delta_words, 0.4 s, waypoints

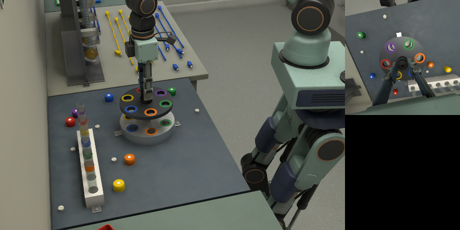R -86 701 1076, 0 100 0, 34 0 -94, 33. Camera 853, 0 59 80, 100 1 0

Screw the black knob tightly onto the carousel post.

R near 1 cw 23 close 33
